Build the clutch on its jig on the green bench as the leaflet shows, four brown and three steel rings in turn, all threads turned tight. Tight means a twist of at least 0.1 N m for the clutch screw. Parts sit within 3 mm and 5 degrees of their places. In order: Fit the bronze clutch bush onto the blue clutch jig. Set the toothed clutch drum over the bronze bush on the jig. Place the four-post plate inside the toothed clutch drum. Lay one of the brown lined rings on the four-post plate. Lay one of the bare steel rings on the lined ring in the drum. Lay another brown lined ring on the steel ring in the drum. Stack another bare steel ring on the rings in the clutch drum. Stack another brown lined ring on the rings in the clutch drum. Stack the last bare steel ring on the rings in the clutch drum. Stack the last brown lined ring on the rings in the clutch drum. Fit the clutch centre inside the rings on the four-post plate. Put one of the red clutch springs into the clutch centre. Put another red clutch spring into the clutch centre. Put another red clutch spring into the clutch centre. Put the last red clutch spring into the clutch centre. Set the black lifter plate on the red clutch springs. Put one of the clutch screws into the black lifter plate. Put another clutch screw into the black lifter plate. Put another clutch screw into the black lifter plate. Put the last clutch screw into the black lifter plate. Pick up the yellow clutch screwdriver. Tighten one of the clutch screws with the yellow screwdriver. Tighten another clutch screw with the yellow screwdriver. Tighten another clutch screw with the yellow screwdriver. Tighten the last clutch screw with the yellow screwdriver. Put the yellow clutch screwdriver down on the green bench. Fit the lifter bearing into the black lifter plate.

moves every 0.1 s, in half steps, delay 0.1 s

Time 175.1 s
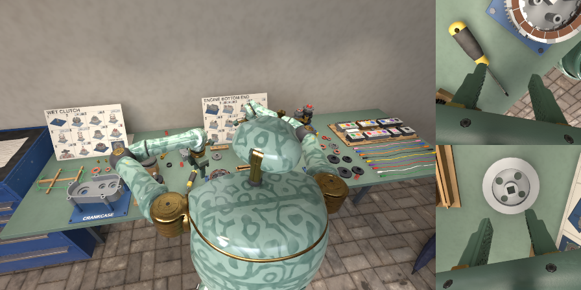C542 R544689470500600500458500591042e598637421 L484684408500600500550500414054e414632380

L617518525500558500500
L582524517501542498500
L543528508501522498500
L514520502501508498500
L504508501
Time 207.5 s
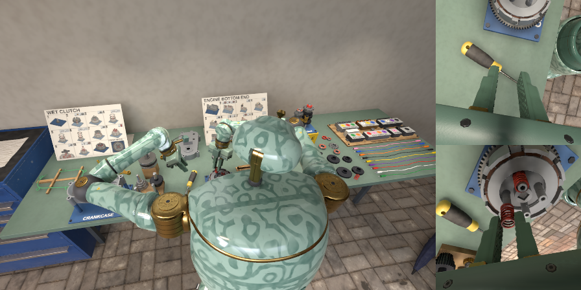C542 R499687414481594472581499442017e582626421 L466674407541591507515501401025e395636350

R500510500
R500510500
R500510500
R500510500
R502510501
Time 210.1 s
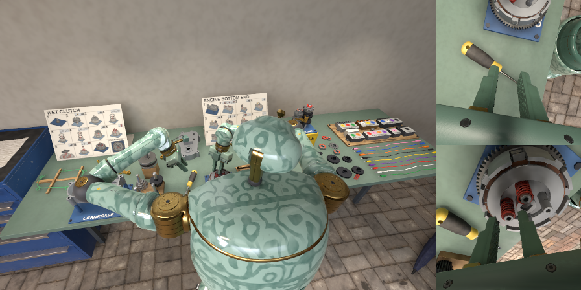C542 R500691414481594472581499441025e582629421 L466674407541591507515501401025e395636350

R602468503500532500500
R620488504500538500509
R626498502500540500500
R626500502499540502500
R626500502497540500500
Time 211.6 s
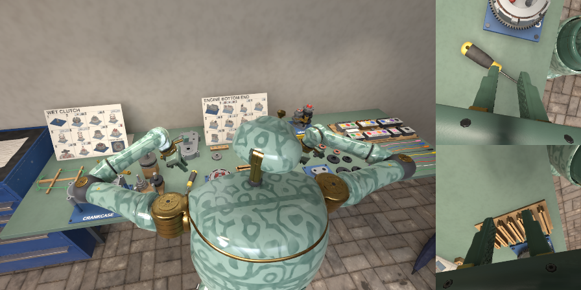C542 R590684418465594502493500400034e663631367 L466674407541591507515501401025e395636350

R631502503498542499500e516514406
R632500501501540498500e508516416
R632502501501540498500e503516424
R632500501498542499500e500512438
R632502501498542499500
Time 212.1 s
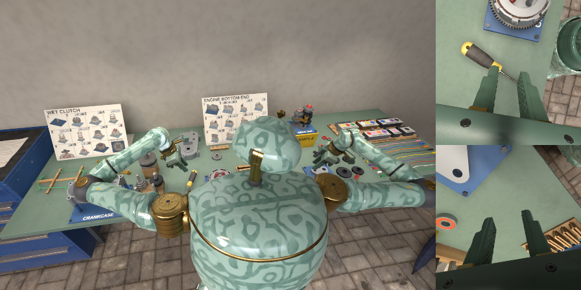C542 R623684419468594515458500409034e667635343 L466674407541591507515501401025e395636350

R631502503498542499500
R631500503500540497500
R634500503500542497500e499504483
R633500500501542498500e500506494
R633502500500542500500e500502503
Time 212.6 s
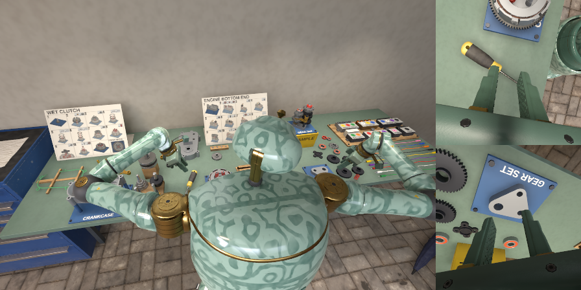C542 R657684421476594524428500430034e666635334 L466674407541591507515501401025e395636350

R629506502498540499500e501498514
R614524502500536497500
R589542499500528497500
R551550498500516497500
R520546498
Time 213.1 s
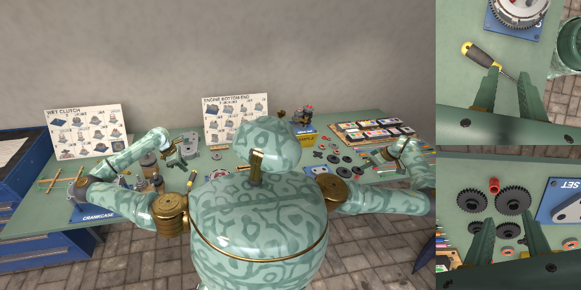C542 R686688421484594531410499456034e666636337 L466674407541591507515501401025e395636350

R503528500
hold
hold
R500502500
R500518506
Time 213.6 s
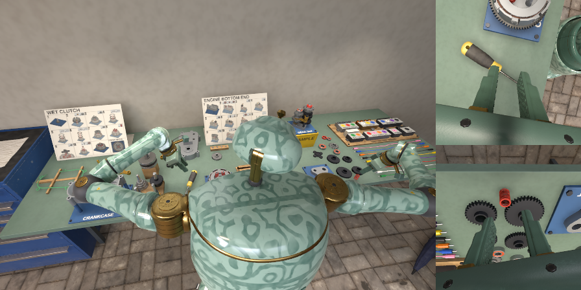C542 R689695421486594531409500459034e666636338 L466674407541591507515501401025e395636350

R500538513
R497550516
R497554516
R498546512
R499534504
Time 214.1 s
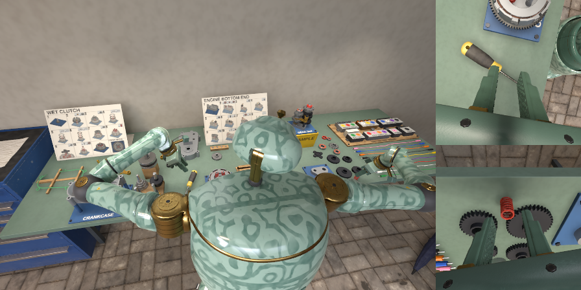C542 R688706425486594531409500459034e666637343 L466674407541591507515501401025e395636350

R500518500
R501506498500500500466
hold
hold
hold
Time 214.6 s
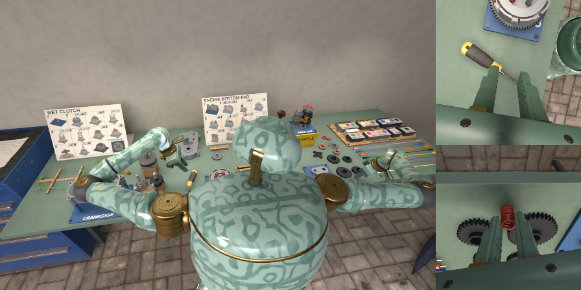C542 R688709425486594531409500459017e666637345 L466674407541591507515501401025e395636350

hold
R498498499
R498494499
R498474499e499506492
R497448500
R487416503500496500500
R471400507500490500500
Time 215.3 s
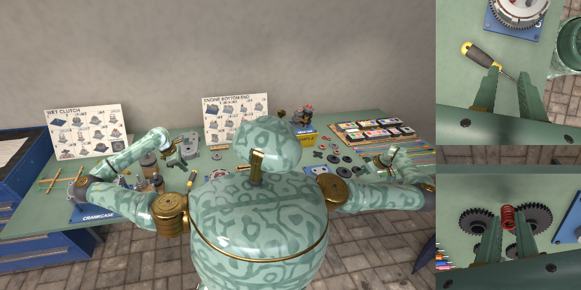C542 R688702425486594531409500459017e666637343 L466674407541591507515501401025e395635350

R432420521500478500500
R395456532500468500500e501496511
R374482538499462502500e501498524
R370490540499460502500e497496534
R369494541500460503500e497492544
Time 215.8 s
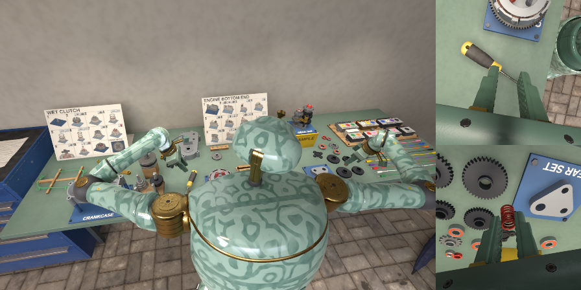C542 R665688432479594527421500438017e666635343 L466674407541591507515500401025e395636350

R368496538502460501500e496492554
R368494538502460501500
R368494535500458500500
R366494531500458500500
R367494527500458500500
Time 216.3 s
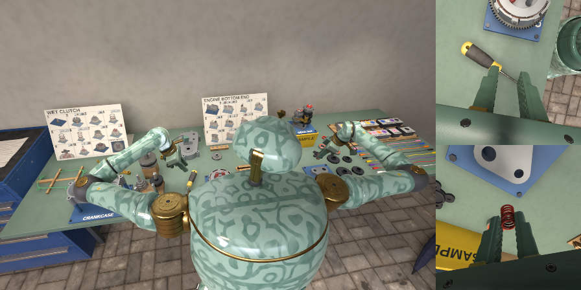C542 R631687441471594517449500414017e665632358 L466674407541591507515501401025e395636350

R367494519499460502500
R365494512500458503500e470482579
R367496503502458501500
R369494497502458501500
R367496487500458500500
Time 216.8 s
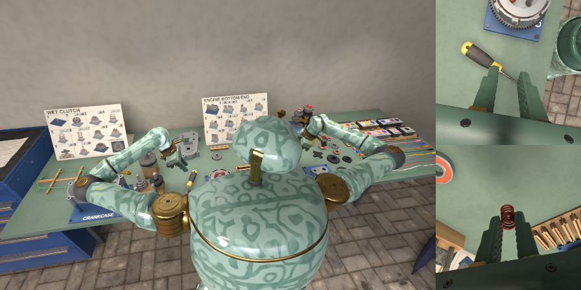C542 R597686444467594505484500401017e658628379 L466674407541591507515501401025e395635350

R368494480500458500500
R369494473500458500500
R371494467499458502500
R374494460499458502500e428484567
R377496451500458503500
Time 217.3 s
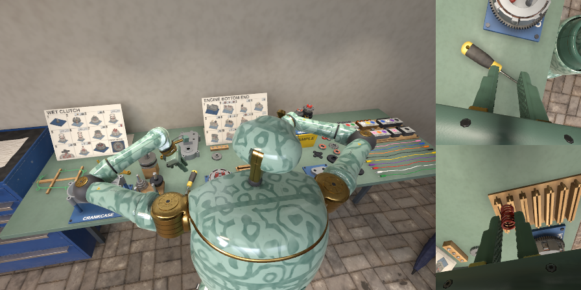C542 R563685437467594492522499402017e643626399 L466674407541591507515501401025e395636350

R379494445502460501500
R380494441500462500500
R383496441500462500500
R383496441499460502500
R381496439499460502500
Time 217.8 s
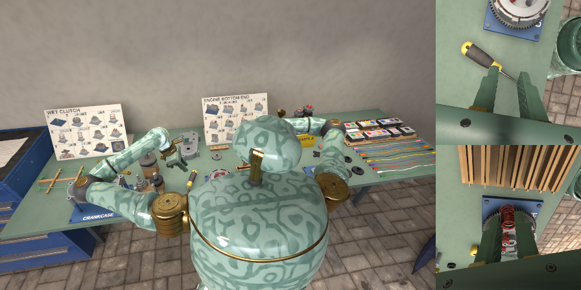C542 R532684422472594480555499416017e621624414 L466674407541591507515500401025e395635350

R383494441500462500500
R386494440502462501500
R394498445502464501500
R427510462500476500500
R461522481500488500500
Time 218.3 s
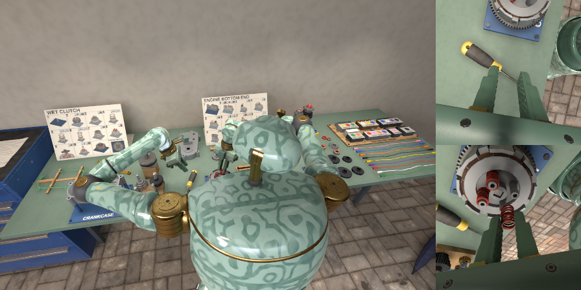C542 R503684406481594472580498440017e590623421 L466674407541591507515501401025e395635350

R488518495500496503500
hold
hold
hold
R500500500
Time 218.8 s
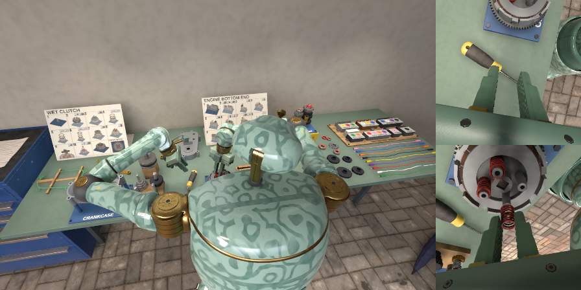C542 R501687405481594471582499442017e584625421 L466674407541591507515501401025e395635350

hold
R500500500
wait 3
R502502501
R502504501500502503500
R503506500
R501508498
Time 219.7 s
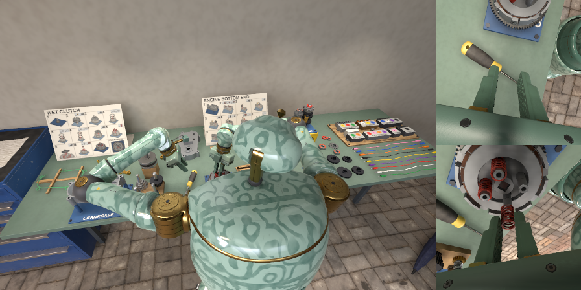C542 R501687406480594472581500442017e584626421 L466674407541591507515501401025e395635350

R501510498
R500510500
R500510500
R500510500
R500510500
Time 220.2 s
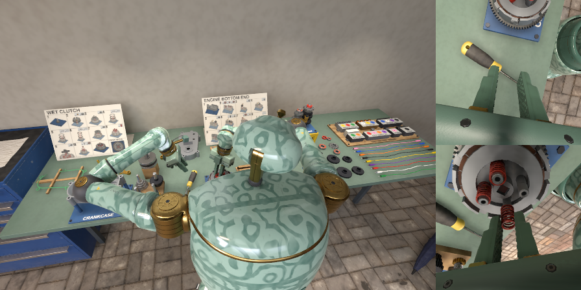C542 R501690405479594471581500441017e585628421 L466674407541591507515501401025e395635350

R500510500
R502510501
R502510501
R502510501
R500512500
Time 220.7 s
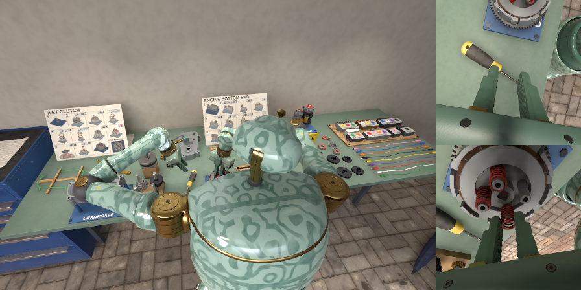C542 R501692405479594471581500441017e585629421 L466674407541591507515501401025e395635350

R500512500
R502510501
R502508501
R500508500
R500506500
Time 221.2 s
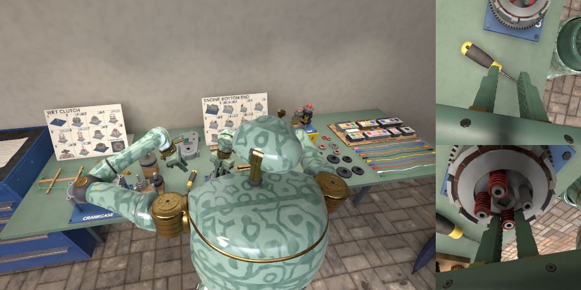C542 R501695405479594471581500441017e584631421 L466674407541591507515501401025e395635350

hold
hold
R502500501502500501510
R502500501500500500508
R501500498500500500500
